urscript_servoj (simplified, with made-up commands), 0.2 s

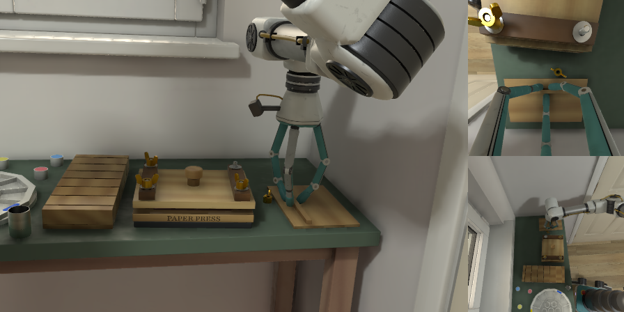R joints 10 54 -21 99 53 -88 37, 459 -475 18, 0 0 -100, 95 -30 0, 15, tips 0 -13 199, 11 6 200, -13 8 199. Torso joints 444. Base. Camera -451 -380 380, 95 2 -30, 4 -100 5
servoj([0.1774, 0.9351, -0.3719, 1.7301, 0.9228, -1.5326, 0.6521])
rq_move(233)
set_thumb([0.000, -0.013, 0.199])
set_index([0.011, 0.006, 0.200])
set_middle([-0.013, 0.008, 0.199])
set_torso([0.444])
set_base([0.000, 0.000, 0.0000])

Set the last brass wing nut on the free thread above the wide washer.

rq_move(246)
set_thumb([0.000, -0.010, 0.199])
set_index([0.006, 0.003, 0.200])
set_middle([-0.011, 0.006, 0.199])
set_base([0.000, 0.000, -0.0003])
